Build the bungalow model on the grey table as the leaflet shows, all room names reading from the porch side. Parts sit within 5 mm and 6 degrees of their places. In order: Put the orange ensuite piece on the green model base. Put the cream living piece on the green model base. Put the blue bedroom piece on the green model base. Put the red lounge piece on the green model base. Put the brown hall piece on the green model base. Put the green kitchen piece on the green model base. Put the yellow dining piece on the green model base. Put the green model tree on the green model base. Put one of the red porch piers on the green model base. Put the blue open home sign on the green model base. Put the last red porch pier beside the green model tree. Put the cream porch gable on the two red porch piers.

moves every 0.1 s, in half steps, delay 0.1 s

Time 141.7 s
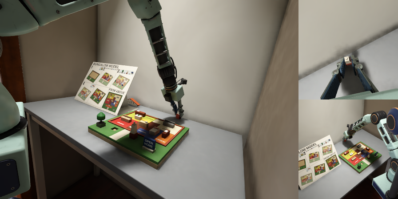C514 R549559435541582540568501427021e482445353

R499458498503504503500
R492444492508512508500
R484448488515520516500
R481458485518524521500
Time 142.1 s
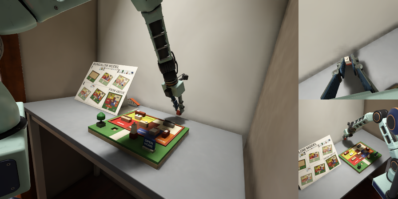C514 R548552434541582541565506424021e482440348

R479470485518526521500
R479476485518526521500
R479482487517526523500
R479484483517526525500
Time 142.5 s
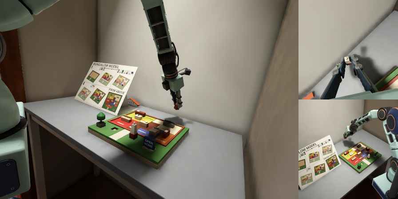C514 R543544431536582544547525415021e480434341

R479488485517526523500
R479490485517526523500
R479490485515526524500
R481490483514526526500
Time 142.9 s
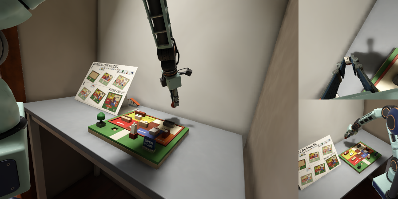C514 R539541427531582548523543413021e480431334

R479492483514526526500
R479494485512526526500
R479496485512526526500
R479496485512526526500
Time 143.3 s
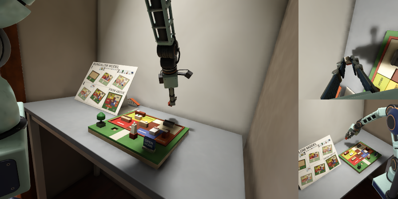C514 R534539424526582551496554416021e481429328

R479494483510526525500
R479496483510526527500
R479498485510526527500
R481498485508526527500
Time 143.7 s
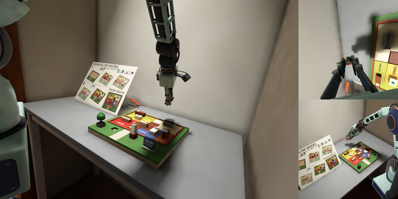C514 R530538420520582553469557424021e482427322

R479496485508526527500
R479498483508526527500
R479498483508526529500
R479498485506526528500e498496483
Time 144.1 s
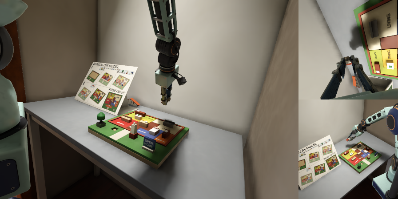C514 R525537416515582555443553437021e482426317

R479500485506526528500e497496487
R479500485504526528500
R479500483504526528500
R479500485504524528500
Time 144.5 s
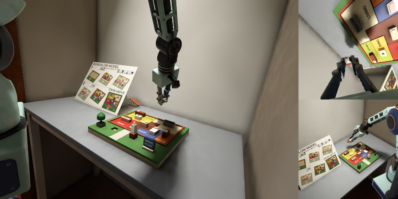C514 R521537413508582556422540453021e481425313

R479500483504524528500
R479500483501526529500
R479500485501526529500
R479500485499526529500
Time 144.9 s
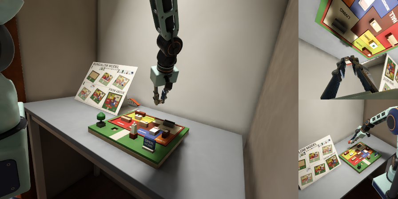C514 R516537409502582557407523470021e481424310

R479500483499526529500
R479500483497526528500
R481500485498524526500
R488500491498516516500
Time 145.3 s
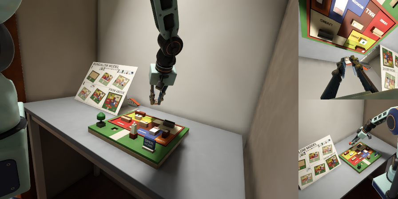C514 R512537406496582557401502490021e480423308

R497500497
R500500500
hold
R499500498500500502500
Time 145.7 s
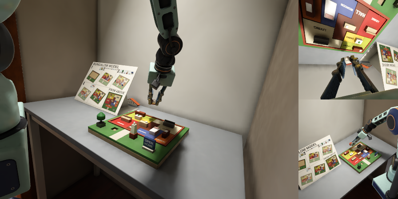C514 R510537405494582557400494497021e479423308

R491500494499510512500
R484500488497522522500
R479500483495526528500
R478500482495526528500
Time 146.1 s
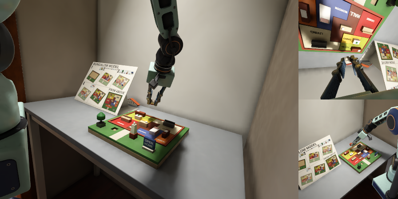C514 R508537403491582557401486505021e478422308

R479500483493526529500
R479500483491526529500
R479500485492526527500
R479500483492526525500
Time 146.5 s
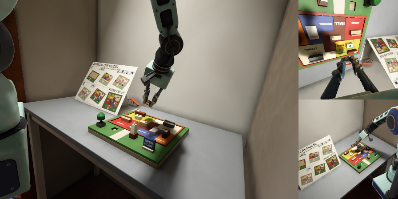C514 R504537399484582555410466525021e476421309

R479500483490526526500
R479500483489526528500
R477500484490526526500
R479500483488526526500
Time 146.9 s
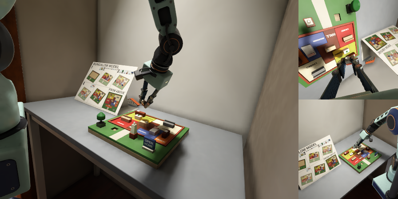C514 R499537396479582553425451545021e473419310

R479502485488526526500
R479502485488526526500
R479502483486526523500
R479502483486526523500
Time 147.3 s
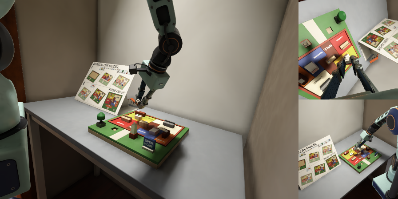C514 R494537392473582550447444563021e471418311

R479502483486526525500
R479502483484526525500
R479504483484526523500
R479504485483526521500
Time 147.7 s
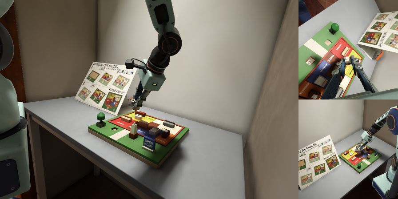C514 R490538388468582547472444578021e469417312

R479504483482526522500
R479504483482526522500
R479506483483526521500
R479506485481526520500
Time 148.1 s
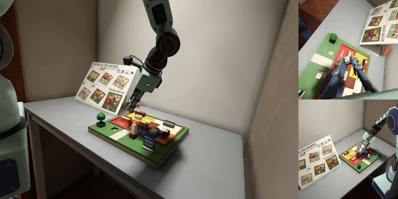C514 R485539384463582544497452588021e468417314

R479508485479526520500
R479508483479526520500
R479510483479526520500
R479512483479526520500
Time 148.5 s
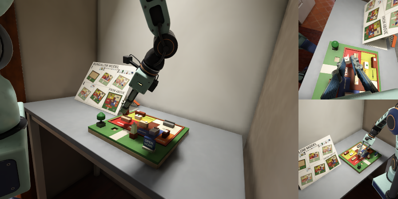C514 R481540381459582539522467592021e467416316

R479516483479526518500
R479518483478526515500
R481522485480524516500
R485528486482520514500
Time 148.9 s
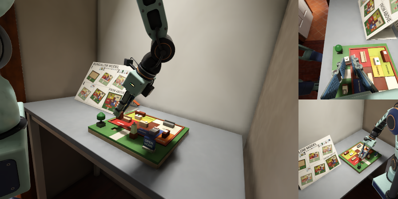C514 R476544377455582535543486589021e467417318

R488530491487514509500
R491530494491510504500
R497518497
hold
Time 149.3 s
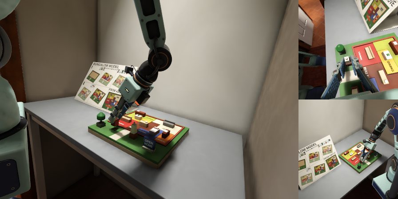C514 R473550375452582532554499584021e471420320

hold
R502500500
R502506500
R500510500502500500500
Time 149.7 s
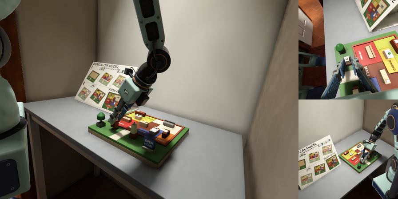C514 R473551375453582531555500584021e471420321

R500510500
R500508498
R500508500
R500510500
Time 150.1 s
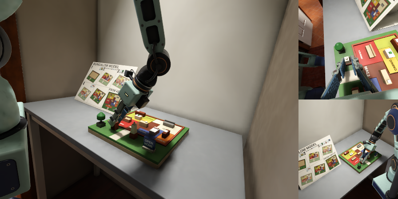C514 R474553375452582532555499584021e473421321

R500510500
R500510500
R500508500
R500508500500500500510
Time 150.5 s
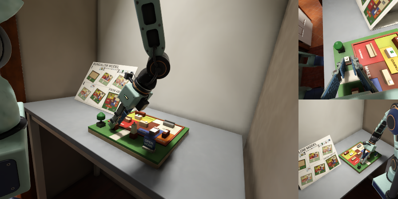C514 R474555375452582532555499584021e475422322

R500506500500500500509
hold
hold
hold
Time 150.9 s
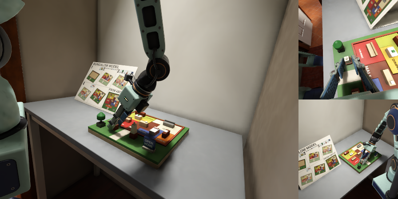C514 R474556375452582532555499584030e476423322

hold
R510482494
R524462487
R539444485
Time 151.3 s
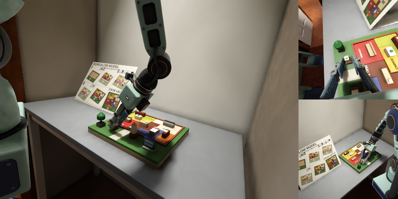C514 R475554374453582532555499584030e475422321

R552438490500500502512
R569450514500500500500
R582468542
R584484561502500500500
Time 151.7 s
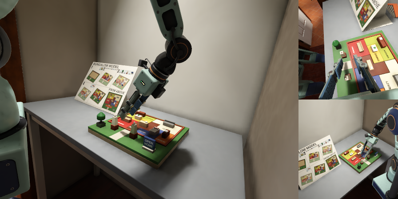C514 R488542375453582533555498583042e471419319

R584492569502500499500
R579498574502500499500
R573500581504500499500
R570502587505500497500
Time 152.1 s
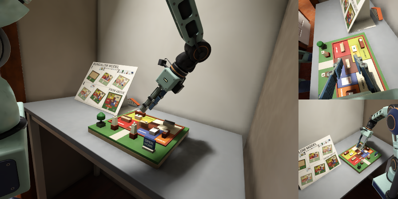C514 R506540390453582533554498584042e481428326

R563502589
R553502595505502497500
R542502600505502495500
R524502605505502495500
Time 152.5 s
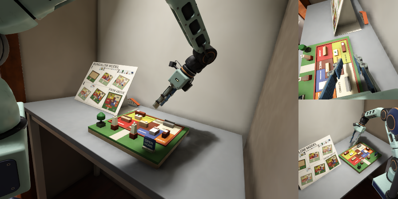C514 R519540410453581535554495584042e490440336

R509502609
R490500611505502497500
R474500609507502496500
R457500603
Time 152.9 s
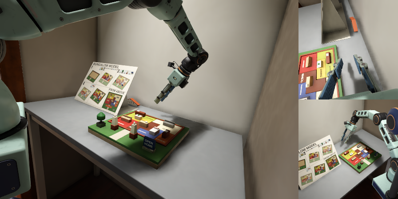C514 R519540433455581537554492584042e491452348

R448500597505500497500
R441500593505500497500
R436502587505502497500
R432502585505502497500
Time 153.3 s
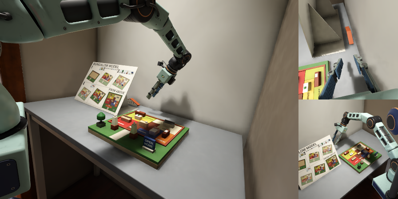C514 R507540454456581539554489583042e486458359

R427504581503500497500
R426508579503500497500
R425512575
R430520568504500499500
